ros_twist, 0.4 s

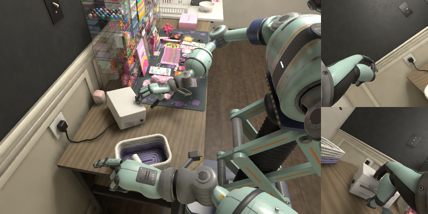R 580 -80 66, 55 29 -78, 69 37 63, 68, tips 15 8 124, 21 89 125, 4 93 126, -13 83 121. L 526 382 252, 61 0 -79, -79 0 -61, 0, tips 33 -78 94, 29 -110 121, 5 -41 64, -10 -37 59. Camera 373 577 731, 14 -69 -71, -98 -19 -1

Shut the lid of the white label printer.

right_twist: {linear: {x: 0.009, y: 0.005, z: 0.000}, angular: {x: 0.00, y: 0.00, z: 0.00}}
right_gripper: {position: 0.049}
right_thumb: {thumb_x: 0.000, thumb_y: 0.000, thumb_z: 0.000}
right_index: {index_x: -0.002, index_y: -0.007, index_z: -0.002}
right_middle: {middle_x: 0.000, middle_y: -0.012, middle_z: -0.008}
right_ring: {ring_x: 0.002, ring_y: 0.010, ring_z: 0.004}
left_twist: {linear: {x: 0.000, y: 0.000, z: 0.000}, angular: {x: 0.00, y: 0.00, z: 0.00}}
left_gripper: {position: 0.001}
left_thumb: {thumb_x: 0.000, thumb_y: 0.000, thumb_z: 0.000}
left_index: {index_x: 0.000, index_y: 0.000, index_z: 0.000}
left_middle: {middle_x: 0.000, middle_y: 0.000, middle_z: 0.000}
left_ring: {ring_x: 0.000, ring_y: 0.000, ring_z: 0.000}
